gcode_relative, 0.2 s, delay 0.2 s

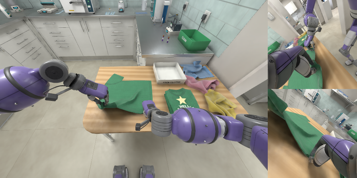R 378 -67 815, 10 1 -100, 99 12 10, 0, tips 16 38 122, 17 52 123, 6 44 64, -10 42 57. L 374 150 932, -1 0 -100, -3 100 0, 0, tips 16 -38 123, 17 -54 124, 7 -45 63, -10 -43 56. Base. Head 0 52. Camera 157 0 1319, 62 0 -78, 0 -100 0

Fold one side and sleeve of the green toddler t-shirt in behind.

T1 M100 (thumb) 0.1 2.9 -0.2
T1 M100 (index) 0.3 -2.1 -0.5
T2 G91 G1 X0.0 Y0.0 Z0.0 A0.0 B0.0 C0.0 S0.2
